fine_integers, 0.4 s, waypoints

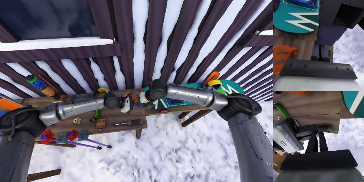R 477 -64 156, 1 42 -91, 1 -91 -42, 9. L 487 -38 130, 0 -82 -58, -100 0 0, 3. Base. Head -6 55. Camera 232 -8 661, 57 -6 -82, -11 -99 0
47672,-6394,15648,-27128,-58,-224,943,48674,-3849,12980,16457,-16487,8516,315,0,0,0,-1068,9597

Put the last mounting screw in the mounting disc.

47660,-6495,15740,-27136,-36,-204,0,48685,-3739,13025,16479,-16527,8495,1615,4,0,-3,-1077,9597
